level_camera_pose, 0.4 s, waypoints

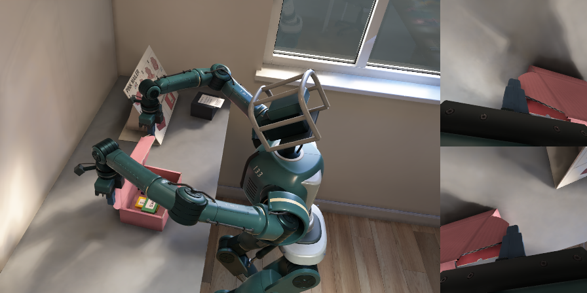R -176 1002 1244, 2 100 0, 29 0 96, 0. L -261 1002 899, 0 100 -1, 16 1 99, 0. Base. Camera 2031, 6 64 77, 100 -9 0
R456751561502600500529500596000 L435751475500600499516501599000 B500500500

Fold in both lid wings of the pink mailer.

R462751553515599497518500598000 L435751475500600499516500599000
